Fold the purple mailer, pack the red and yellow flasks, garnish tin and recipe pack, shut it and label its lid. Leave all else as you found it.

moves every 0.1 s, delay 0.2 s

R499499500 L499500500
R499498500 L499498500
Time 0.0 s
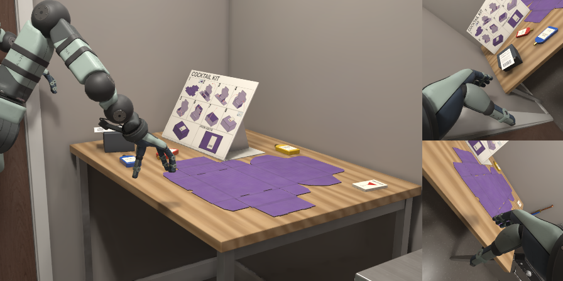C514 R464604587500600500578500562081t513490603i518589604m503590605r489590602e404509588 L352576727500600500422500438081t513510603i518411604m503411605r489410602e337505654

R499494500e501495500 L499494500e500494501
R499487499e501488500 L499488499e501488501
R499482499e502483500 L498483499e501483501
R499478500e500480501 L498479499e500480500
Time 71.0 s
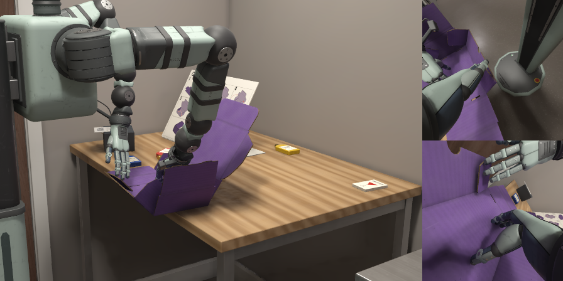C514 R470630623502600507442496581081t513491603i517581606m503588606r489591602e504523570 L423613637448585514450457575025t547413562i522379578m504371585r485378582e416508686

Rt503506501 Li501500500
Rt503504501 Li500500503
Rt503503500m500498501 Li499501504
Rt503502500m500499501
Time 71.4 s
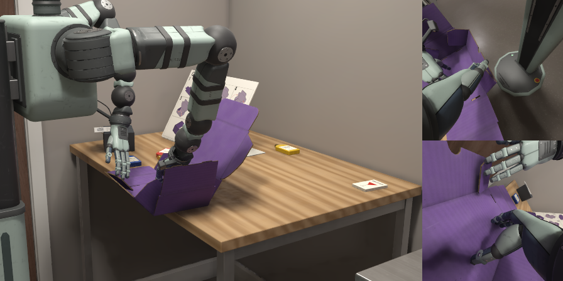C514 R470630623502600506442496581081t513491603i517581606m503588605r489591602e504523571 L423613637448585514450457576026t547413562i523378578m503371585r485379582e415508686

hold
Rm499499501
Li499502502
Ri500495501
Rm499500501 Li499502502
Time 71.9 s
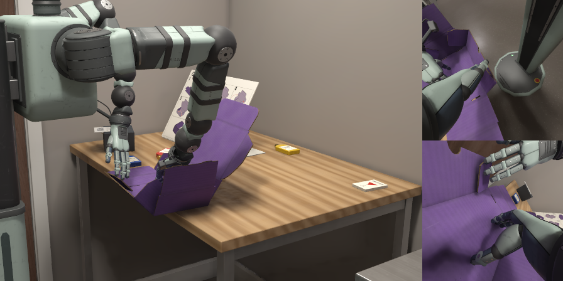C514 R470630623502600506442496581081t513491603i517581606m504588605r489591602e504523571 L423613637448585514450457576025t547413562i523379580m503371585r485379582e415508686

Li499502502
L500501500i500502502
Li500501502
Rm499501501 L500501501
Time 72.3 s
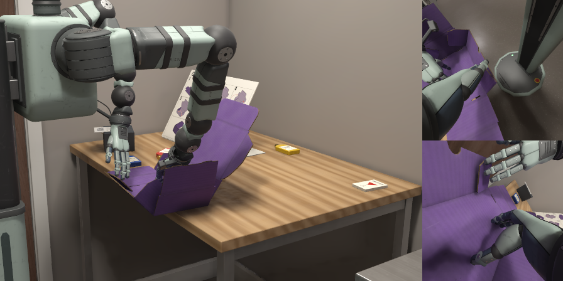C514 R470630622502600506442496581081t513491603i517582606m503589605r489591602e504523571 L424613637448585514450457576024t547413562i522380582m503371585r485379582e415508686

hold
Ri500496501m499501500 L500500500
hold
Rt503502500 Li501500500
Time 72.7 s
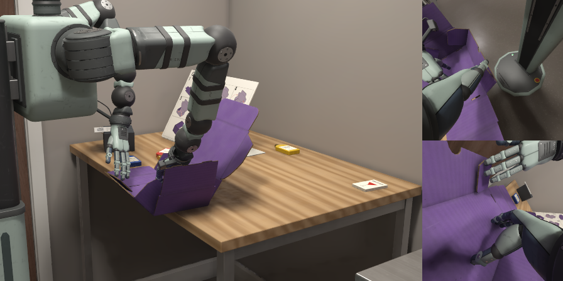C514 R470630622502600506442496581081t513491603i517582606m503589605r489591602e504523571 L424613637448585514450457576024t547413562i522380583m503371585r485379582e415508686

Rm499501500
Rt503503500i501497500
Rt503502500m499501500
hold
Rm499501501
Li500500499
Ri501495501
hold
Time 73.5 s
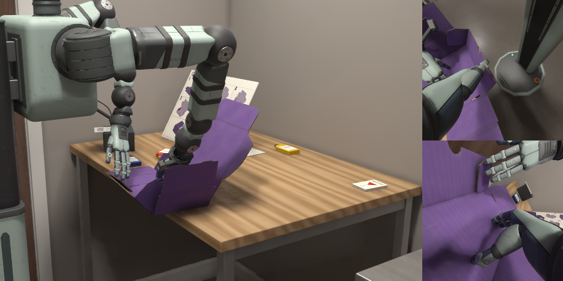C514 R471630622502600506442496581081t513491602i517583605m503590605r489591602e504522571 L424613637448585514450457575024t547413562i522380582m503371585r485379582e415508686

Ri500494502
Li501500500
Ri500493501
Ri501494501
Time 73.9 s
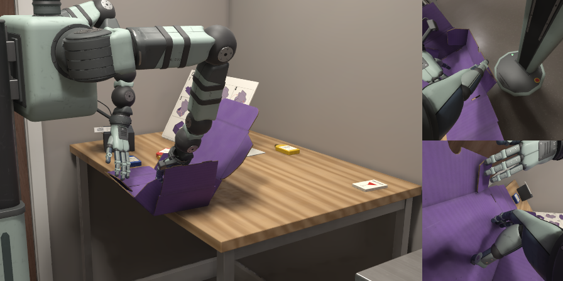C514 R471630622502600506442496581081t513491602i517582606m504589605r489591602e504523571 L424613637448585514450457575024t547413562i522380581m503371585r485379582e415508686

Ri501495501m499502501
hold
Rt503502501
hold
Ri500496500
Ri500497500m498503500 Li501500501
Ri500498500
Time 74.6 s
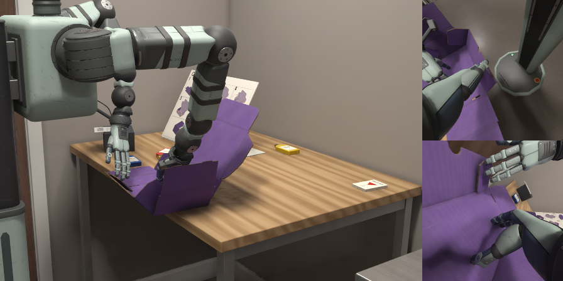C514 R470630622502600507442496581081t513491602i518581606m504589606r489591602e504523570 L424613637448585514450457575025t547413562i522380581m503371585r485379582e415508686

hold
Rt504502500i500497501
Li500502502
Ri500496501
